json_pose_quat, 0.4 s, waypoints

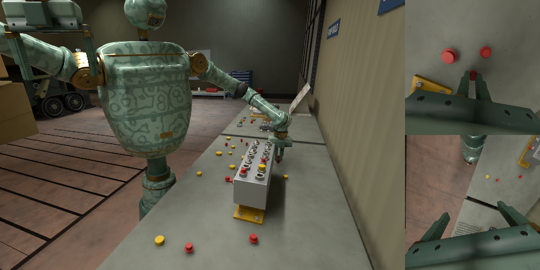R 382 -332 1383, 0 0 -100, 42 91 0, 110. L 352 528 891, 2 -2 -100, 70 72 0, 14. Base. Camera 901 -367 1395, -76 56 -34, 60 80 -4
{"right": {"position": [0.382, -0.332, 1.383], "rotation": [0.001, 0.216, 0.976, 0.001], "gripper": 0.110}, "left": {"position": [0.352, 0.528, 0.891], "rotation": [0.011, 0.375, 0.927, -0.006], "gripper": 0.014}, "base": [0.000, 0.000, 0.000]}

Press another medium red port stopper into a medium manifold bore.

{"left": {"position": [0.364, 0.491, 1.044], "rotation": [0.009, 0.375, 0.927, -0.008], "gripper": 0.000}}
